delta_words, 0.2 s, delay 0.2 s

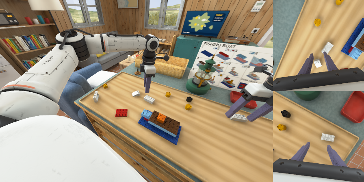R 477 363 242, 0 100 1, 98 0 -22, 77. L 63 362 448, 0 100 0, 9 0 -100, 45. Base. Camera 432, 0 65 76, 100 0 0

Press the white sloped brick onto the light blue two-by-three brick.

R left 2 away 2 tipaway 0 L left 2 tipaway 0 B500500563
